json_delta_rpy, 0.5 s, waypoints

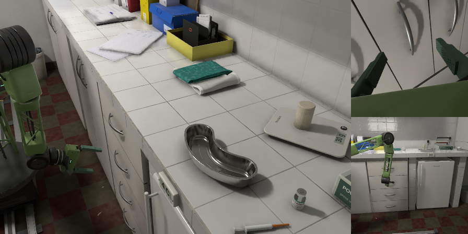R 735 276 126, 27 84 -47, -14 -45 -88, 104. Base. Camera 1748 -204 1059, -60 58 -55, 70 71 -1

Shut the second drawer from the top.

{"done": true}
